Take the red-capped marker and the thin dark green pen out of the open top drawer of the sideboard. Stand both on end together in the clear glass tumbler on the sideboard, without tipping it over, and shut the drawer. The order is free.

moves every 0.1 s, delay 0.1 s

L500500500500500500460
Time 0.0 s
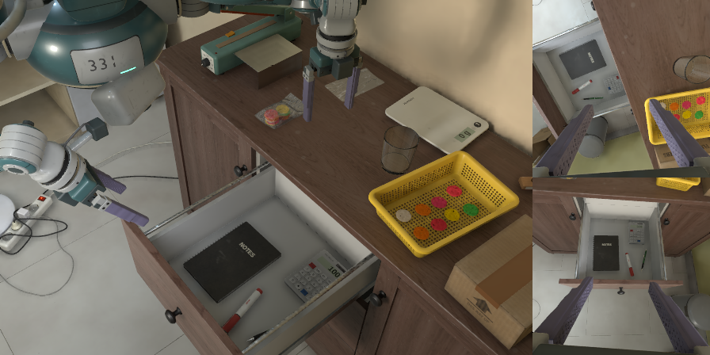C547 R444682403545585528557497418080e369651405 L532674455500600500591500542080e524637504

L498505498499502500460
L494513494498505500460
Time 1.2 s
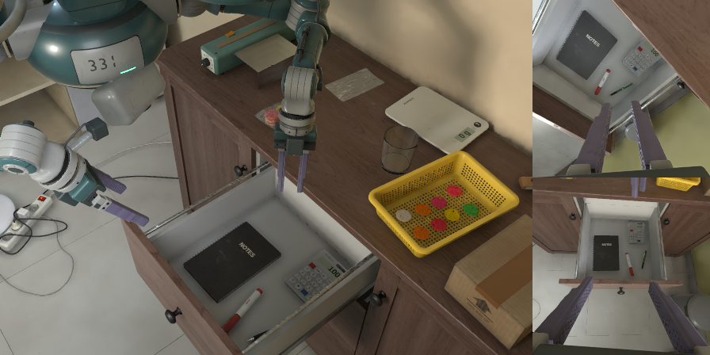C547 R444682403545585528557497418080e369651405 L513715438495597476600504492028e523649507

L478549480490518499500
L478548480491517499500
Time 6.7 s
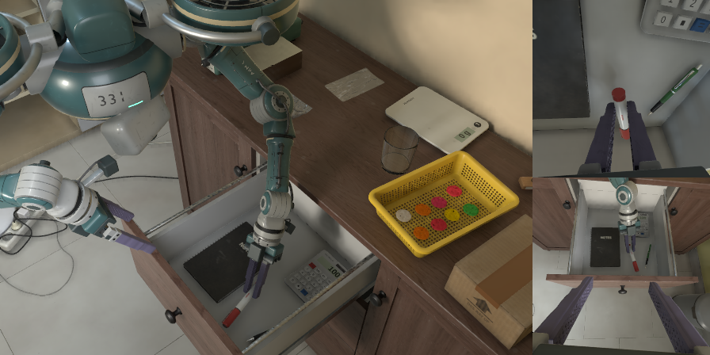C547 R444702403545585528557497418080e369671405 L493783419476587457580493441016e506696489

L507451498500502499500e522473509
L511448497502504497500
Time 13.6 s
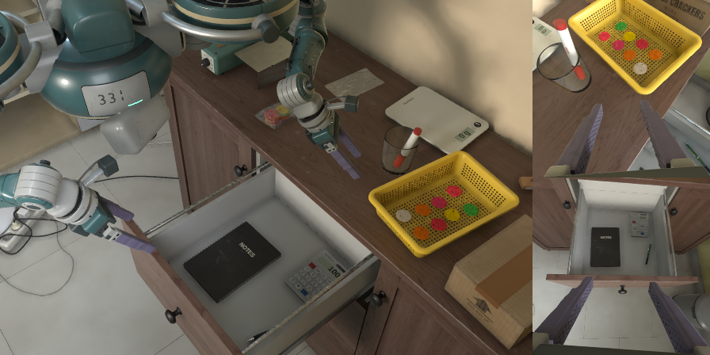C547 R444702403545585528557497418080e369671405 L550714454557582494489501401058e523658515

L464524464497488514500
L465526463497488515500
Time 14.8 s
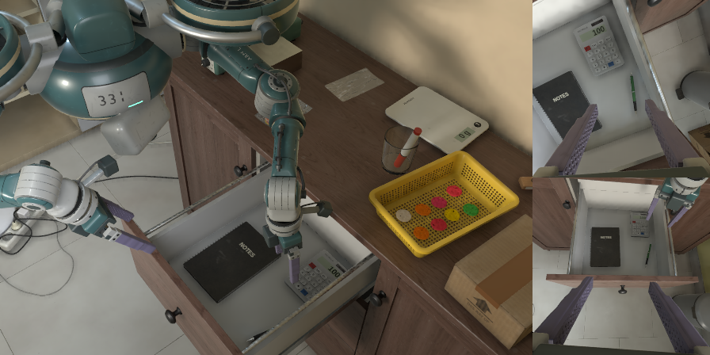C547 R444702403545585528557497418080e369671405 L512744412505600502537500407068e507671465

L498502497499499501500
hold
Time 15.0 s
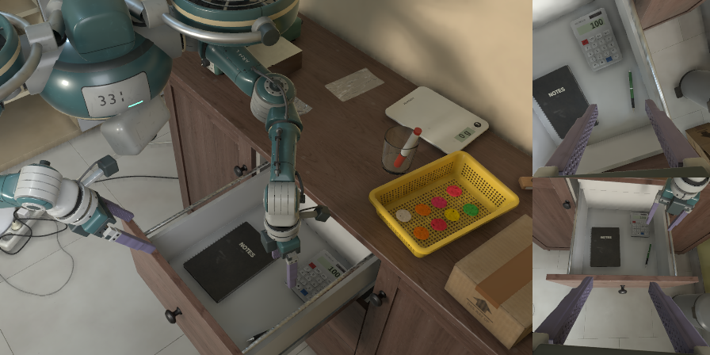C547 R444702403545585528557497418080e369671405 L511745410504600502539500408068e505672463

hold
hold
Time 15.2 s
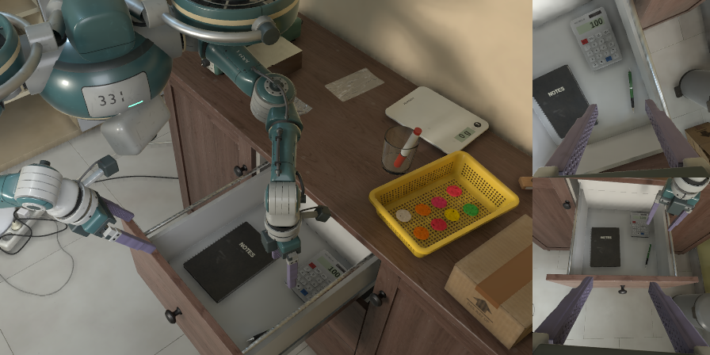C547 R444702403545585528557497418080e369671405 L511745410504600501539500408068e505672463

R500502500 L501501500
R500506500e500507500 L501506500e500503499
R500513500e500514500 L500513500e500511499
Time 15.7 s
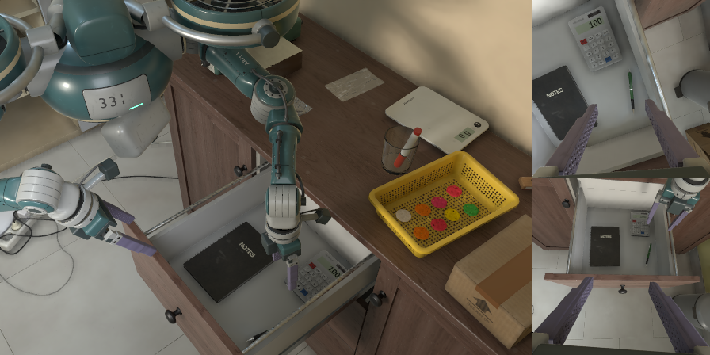C547 R444705403545585528557497418080e369674405 L512748410504600501539500408068e505674463

R500528500e499525501 L500528500e498526499
R500524500e500523500 L500524500e499523500
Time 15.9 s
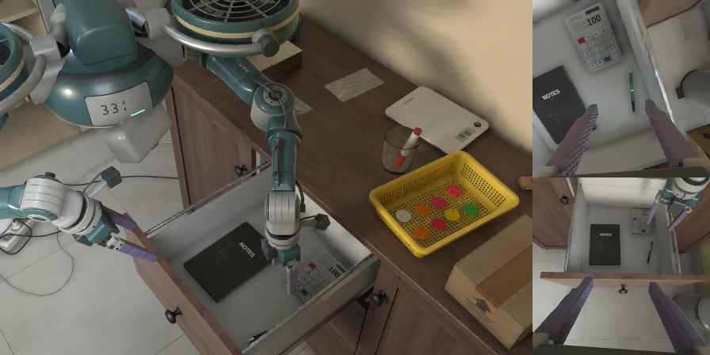C547 R444710403545585528557497418080e369679405 L511753410504600501539500408068e505679463

R500520500e500521500 L500520500e500520500
R500520500e500520500 L500520500e500520500
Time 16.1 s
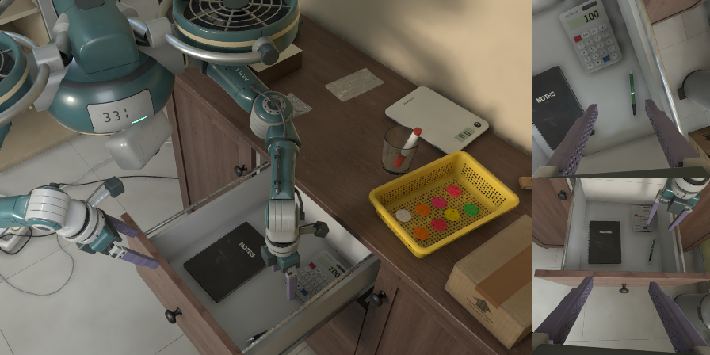C547 R444716403545585528557497418080e368684405 L511759410504600501539500408068e504684463

R500520500e500519500 L500519500e500520500
R500520500e500520500 L500520500e500520500
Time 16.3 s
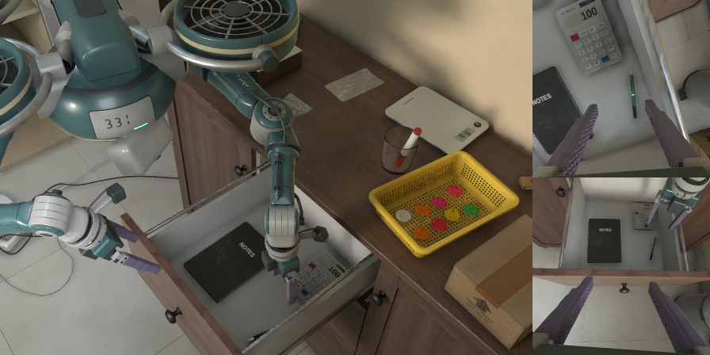C547 R444720403545585528557497418080e368688405 L512763410504600501539500408068e504688463

R500519500e500520500 L500520500e500520500
R500519500e500520500 L500519500e500519500
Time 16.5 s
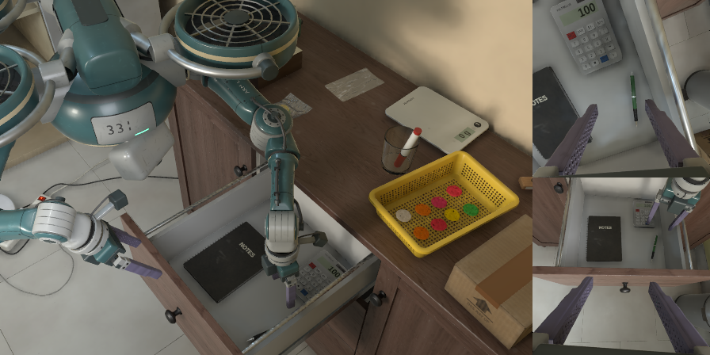C547 R444724403545585528557497418080e368692405 L511767410504600501539500408068e504693463

R500519500e500519500 L500518500e501519500
R500519500e500520500 L500519500e501520500
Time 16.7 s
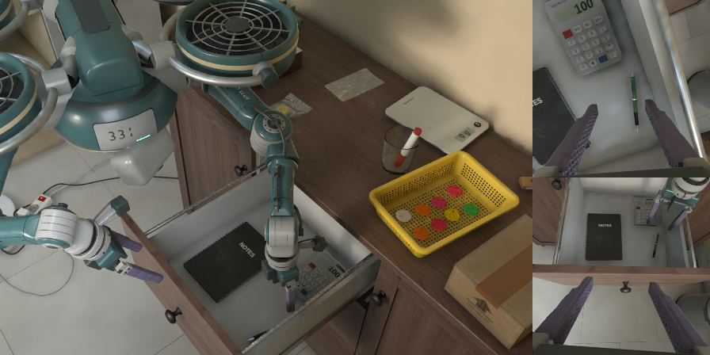C547 R444728403545585528557497418080e368696405 L511771410504600501539500408068e504697463

R500520500e500520500 L500520500e500521500
R500518500e500519500 L500519500e501519500
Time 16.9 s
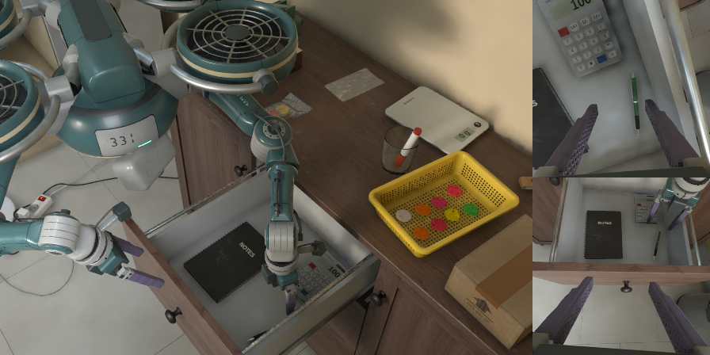C547 R444732403545585528557497418080e368700405 L511775410504600501539500408068e505701463

R500513500e501516499 L500513500e502516501
hold
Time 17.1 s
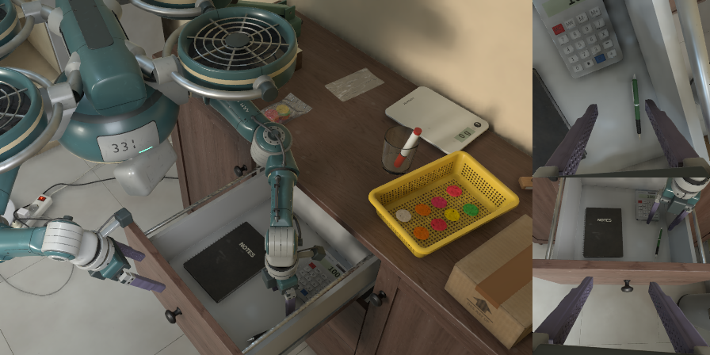C547 R444736403545585528557497418080e368704405 L511779410504600501539500408068e505705463

hold
L500500500
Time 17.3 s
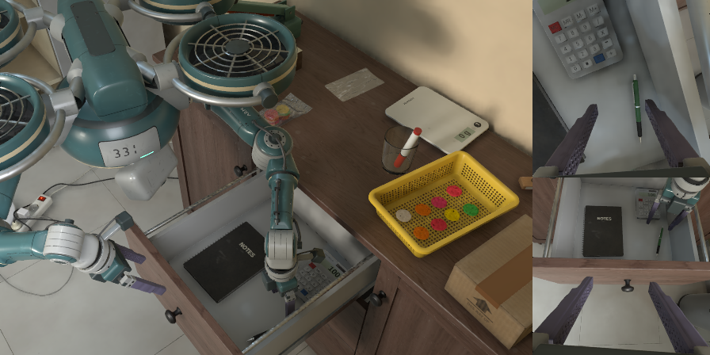C547 R444738403545585528557497418080e369707405 L511781410504600501539500408068e505707463

hold
hold
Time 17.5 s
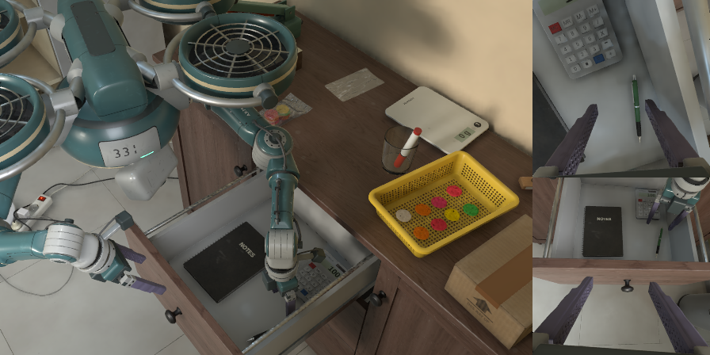C547 R444737403545585528557497418080e369706405 L512780410504600501539500408068e505707463

hold
L501508499500501499500
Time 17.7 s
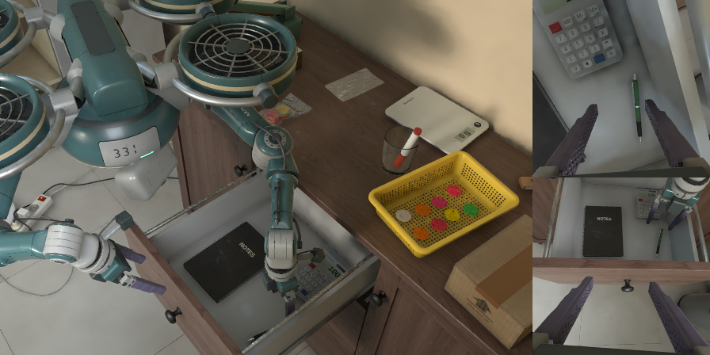C547 R444737403545585528557497418080e369707405 L511780410504600501539500408068e505707463

L501516498
L501520499500501499500
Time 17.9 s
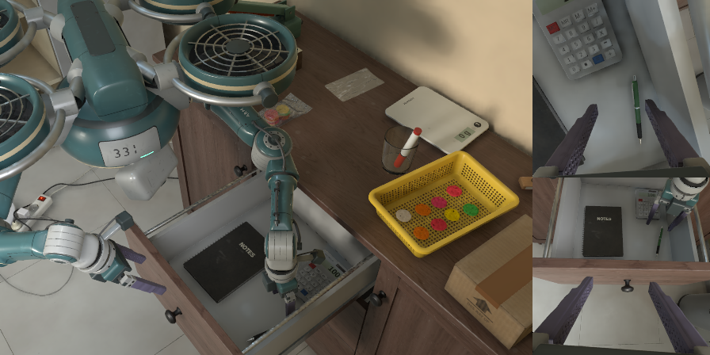C547 R444737403545585528557497418080e369707405 L512782410505600501538499408068e505708463

L501520499
L501517499
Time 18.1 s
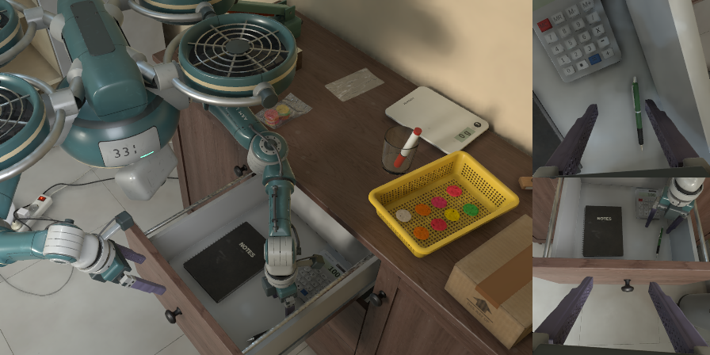C547 R444737403545585528557497418080e369707405 L512787410505600501538499407068e503710462

L501514499
L501511500
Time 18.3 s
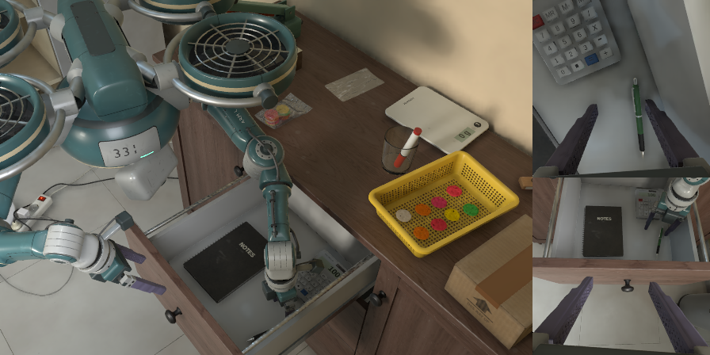C547 R444737403545585528557497418080e369707405 L512790410505600501538499407068e500712461

L500510500
hold
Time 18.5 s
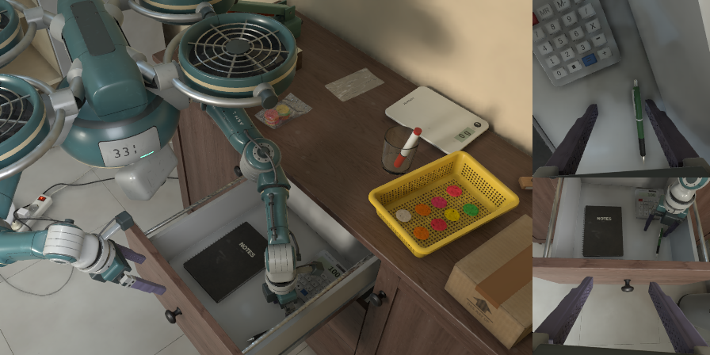C547 R444737403545585528557497418080e369707405 L512792410505600501538499407068e499713460

hold
hold
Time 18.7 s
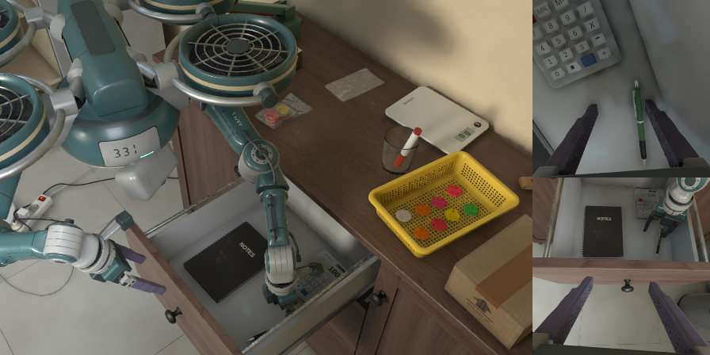C547 R444737403545585528557497418080e369707405 L512793410505600502537500407068e498713460

L500501499500500500460
L500501499500500500460
L500501499500500499460
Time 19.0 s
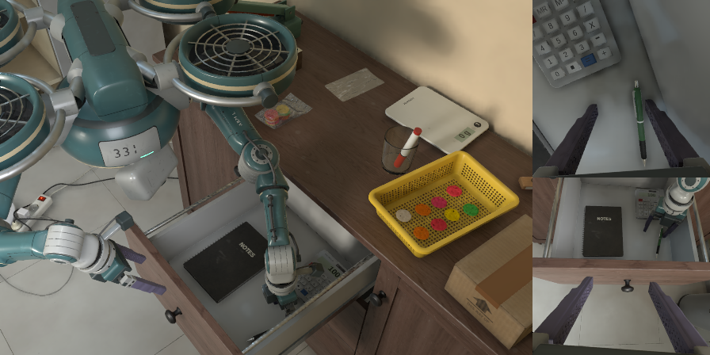C547 R444738403545585528557497418080e369707405 L512793410505600502537500407068e497713459

L500501499500500499460
R500500500 L500501499499500500460
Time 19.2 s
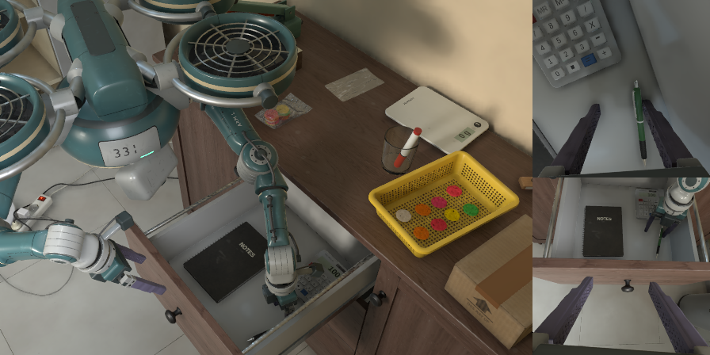C547 R444738403545585528557497418080e369707405 L512793410505600502537500407056e497713459

L500501499499500500460
L500501500499500500462
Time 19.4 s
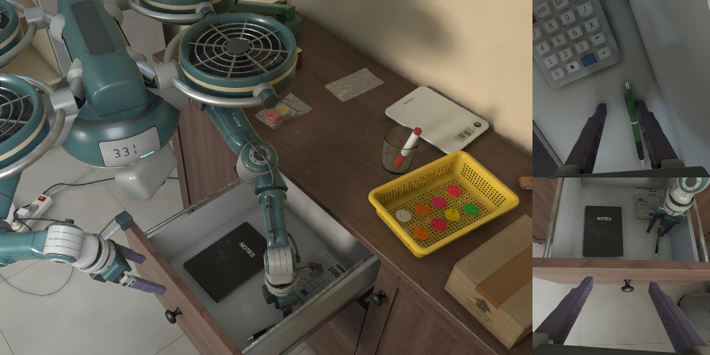C547 R444738403545585528557497418080e369707405 L512793410505600502537500407038e497714459

hold
L501501498
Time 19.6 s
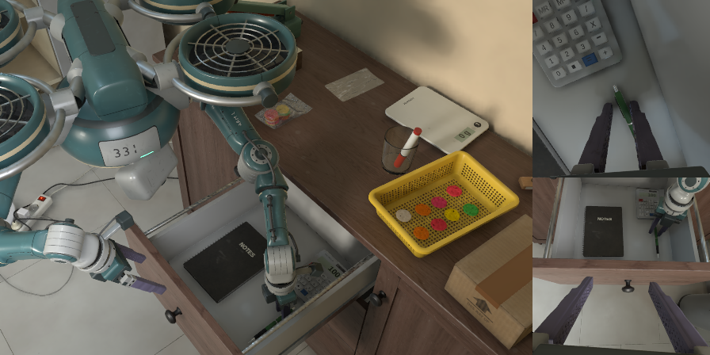C547 R444738403545585528557497418080e369707405 L512793410505600502537500407019e497713460

hold
hold
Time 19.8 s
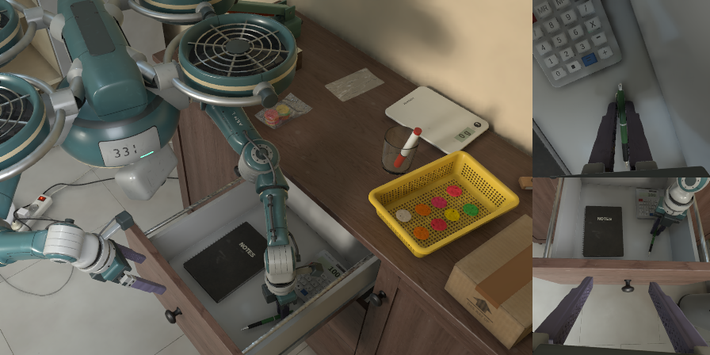C547 R444738403545585528557497418080e369707405 L512793410505600502537500407011e498714460

hold
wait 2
R500498500 L500499499
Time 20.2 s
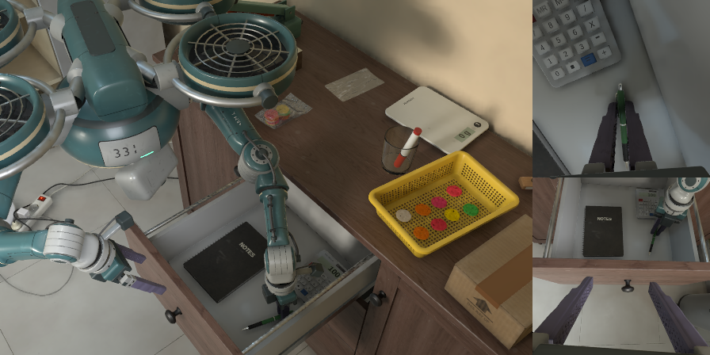C547 R444738403545585528557497418080e369707405 L512793410505600502537500407011e497714460

R500493500e500493500 L500494499e499493499
R500486500e500486500 L500486500e499485499
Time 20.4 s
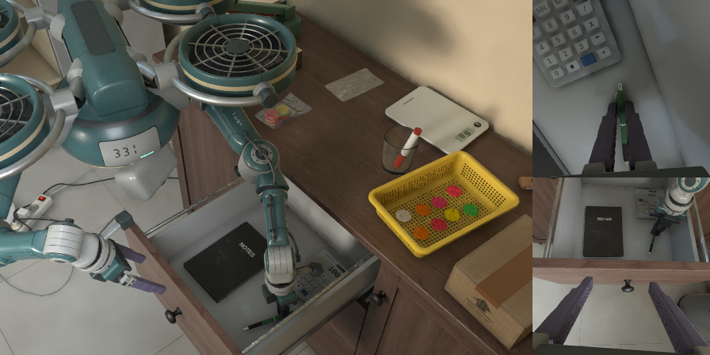C547 R444737403545585528557497418080e369707405 L512793410505600501537499407011e498714460

R500479499e500478500 L500479500e499478499
R500474500e500475499 L501474501e502475501
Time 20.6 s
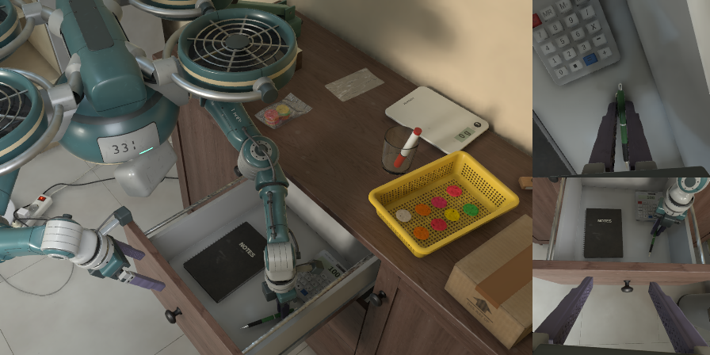C547 R444733403545585528557497418080e369704405 L512789410505600501537499407011e497711459

R500470500e501473499 L501469500e505472502
R500472500e501474499 L500471500e504473501
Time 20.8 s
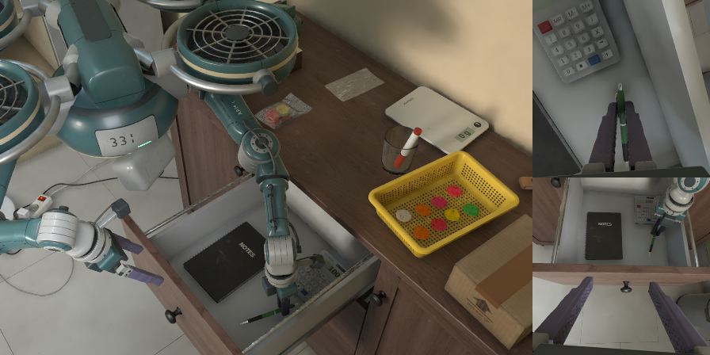C547 R444727403545585528557497418080e369698405 L512783410505600501538499407011e498705460

R501475499e501475499 L500475500e501476500
R500479500e500478500 L499479501e499478499
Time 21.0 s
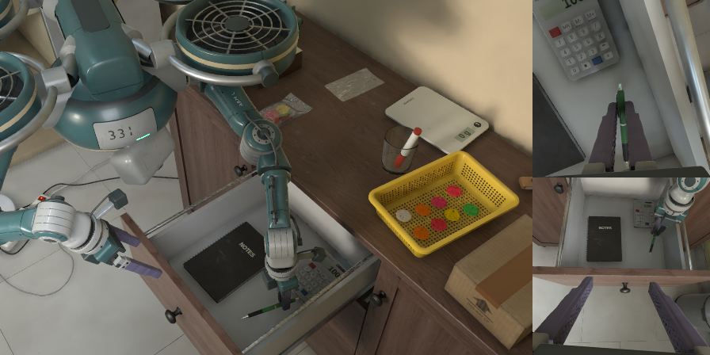C547 R444720403545585528557497418080e369690405 L512776410505600501537499407011e499697460

R500478500e500478500 L499478501e499478500
R500478500e500477500 L500478500e499478499
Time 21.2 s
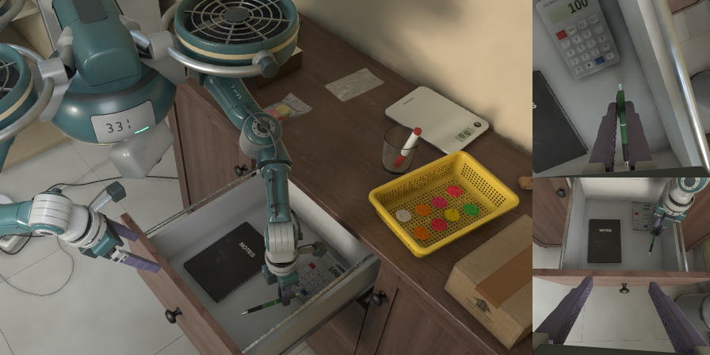C547 R444717403545585528557497418080e369688405 L512773410505600501537499407011e499695460

R500477500e500477500 L500477500e499477499
R500481500e499479500 L500480500e497479498
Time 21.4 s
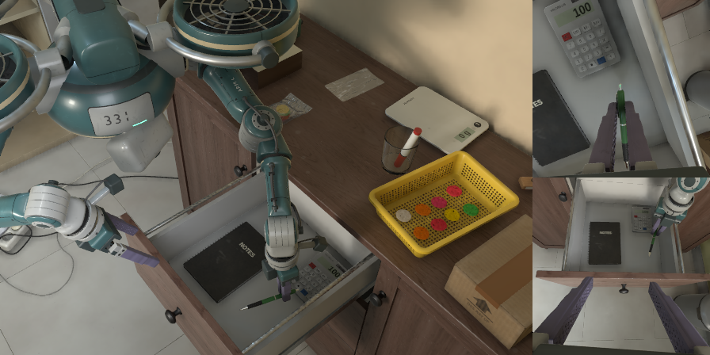C547 R444712403545585528557497418080e369683405 L512768410505600501538499407011e499690460

R500487500e499483501 L500486500e495483497
hold
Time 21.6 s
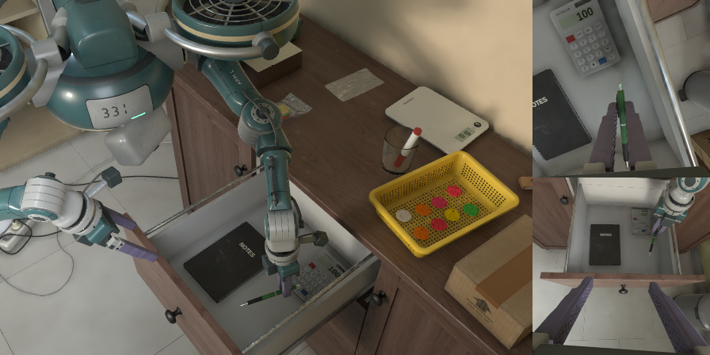C547 R444708403545585528557497418080e369679405 L512764410505600501537499407011e498685460

hold
hold
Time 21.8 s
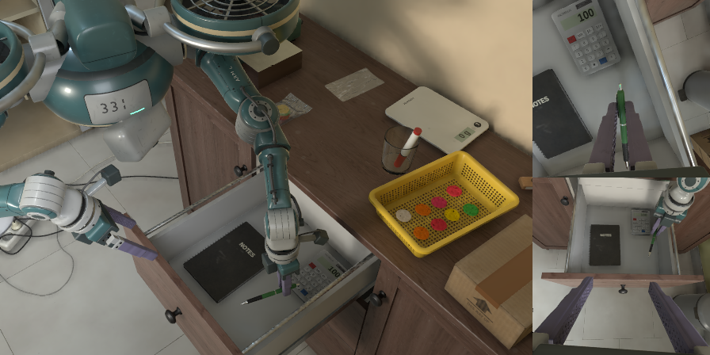C547 R444708403545585528557497418080e369676405 L512763410505600501537499407011e497683459

R500498500
L500499500
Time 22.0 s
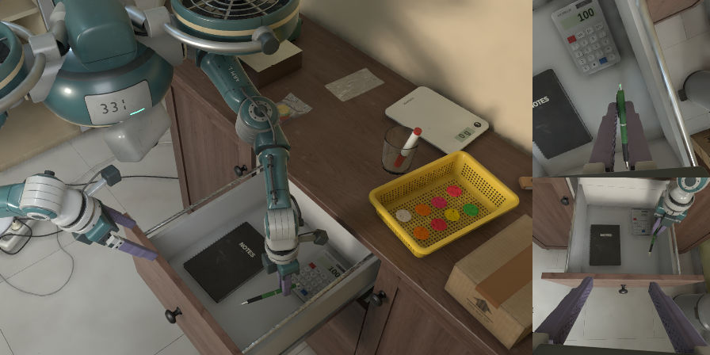C547 R444708403545585528557497418080e369677405 L512763410505600501537499407011e497683459

hold
L501496501
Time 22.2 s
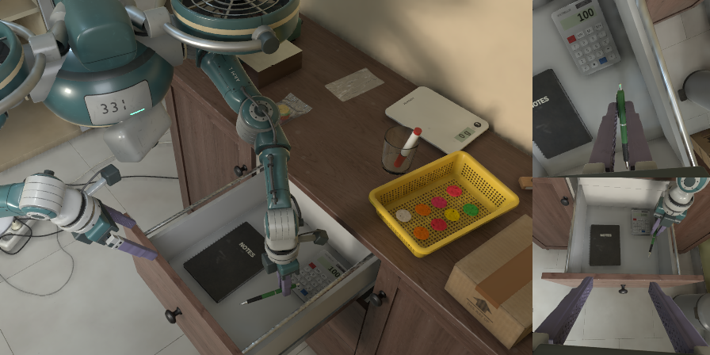C547 R444707403545585528557497418080e369676405 L512763410505600501537499407011e498683460

L501489501
L502481501
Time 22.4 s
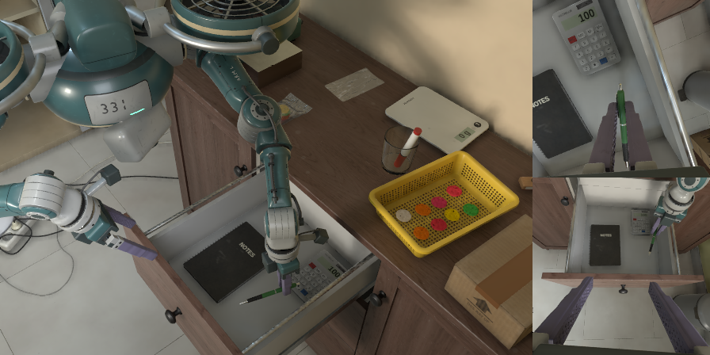C547 R444707403545585528557497418080e369676405 L512762410505600501537499407011e498683460

L504475503501500500500
L509469505501501497500
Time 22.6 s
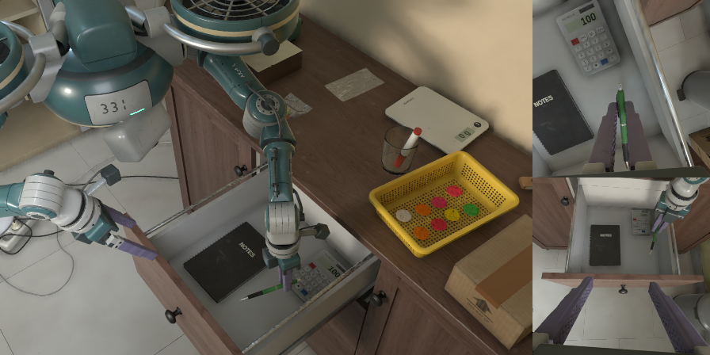C547 R444707403545585528557497418080e369676405 L513758410505600501537499407011e501681461

L515464508501502494500
L521460512500503490500
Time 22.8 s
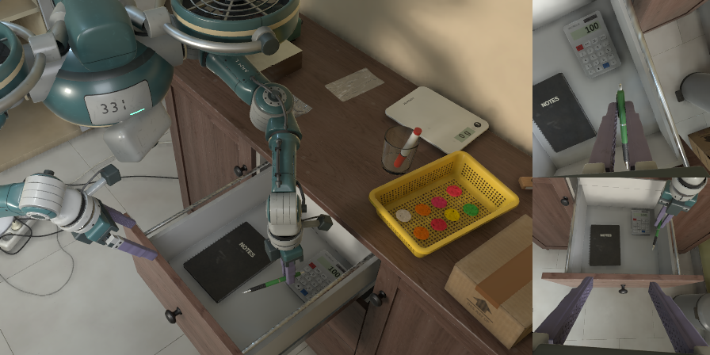C547 R444707403545585528557497418080e369676405 L515751411508600501536498407011e504678463

L526457516501505485500
L529457520501506482500
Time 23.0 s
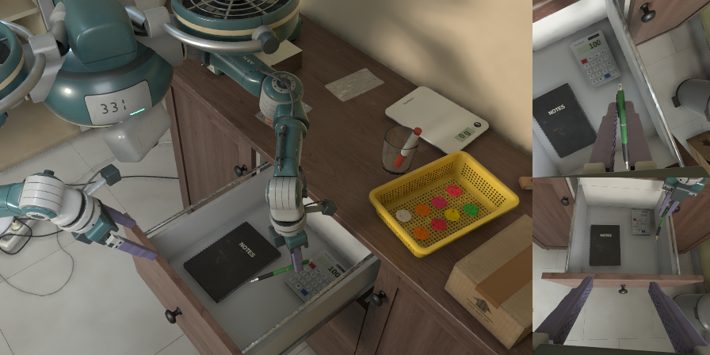C547 R444707403545585528557497418080e369676405 L520742414517599501534495406011e509674467

L531459522501506482500e518476523
L532460524501506482500
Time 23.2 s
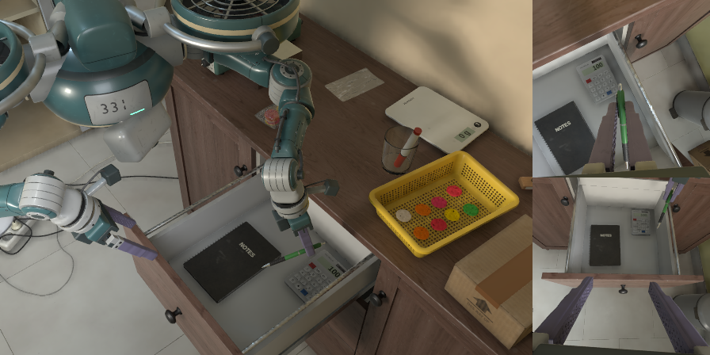C547 R444707403545585528557497418080e369676405 L526733418530595500529491405011e514669471

L534461526501506482500
L534463527501506482500
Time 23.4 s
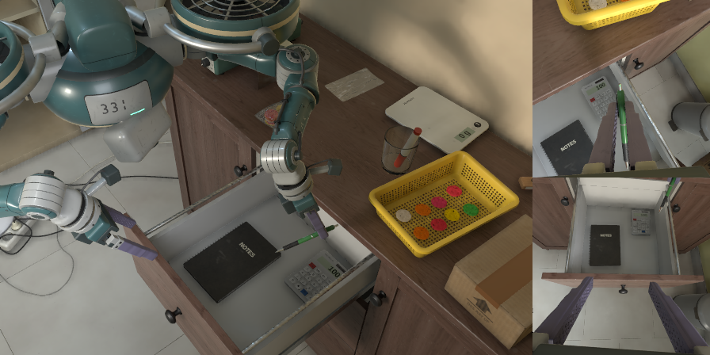C547 R444707403545585528557497418080e369676405 L533725423542591498523488403011e517664477

L534465529502506482500
L533467530501506482500
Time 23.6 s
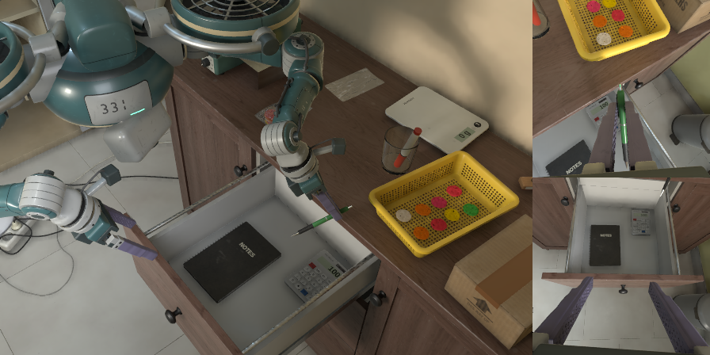C547 R444707403545585528557497418080e369676405 L540717429553585496517485403011e520661483

L534468531501506482500
L534470531501506482500
